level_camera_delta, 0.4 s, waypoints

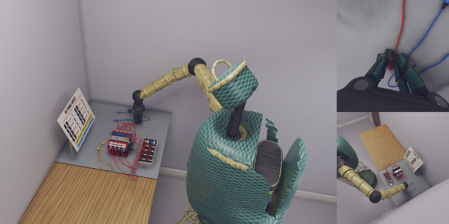R -107 1506 1656, -1 100 0, -33 0 94, 22. Base. Camera 1534, 5 65 76, 100 -8 0

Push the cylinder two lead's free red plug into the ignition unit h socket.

R500513501500500500500 B500500500
